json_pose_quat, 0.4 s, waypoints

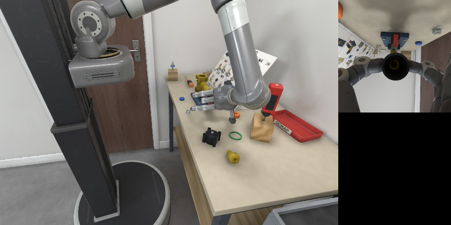R 514 -77 915, 10 84 -54, -99 12 0, 33, tips 0 -28 157, 30 108 170, 0 28 159, -30 94 177. Base. Camera 124 -681 1295, 22 81 -54, 96 -28 -1
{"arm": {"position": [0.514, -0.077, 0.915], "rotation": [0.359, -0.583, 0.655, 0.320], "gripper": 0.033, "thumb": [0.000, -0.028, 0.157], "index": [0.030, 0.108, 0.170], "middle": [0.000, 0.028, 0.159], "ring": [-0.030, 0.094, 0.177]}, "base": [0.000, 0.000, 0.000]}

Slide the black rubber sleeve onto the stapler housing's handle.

{"arm": {"position": [0.519, -0.038, 0.914], "rotation": [0.359, -0.583, 0.654, 0.321], "gripper": 0.018, "thumb": [0.000, -0.003, 0.143], "middle": [0.000, -0.013, 0.132]}}
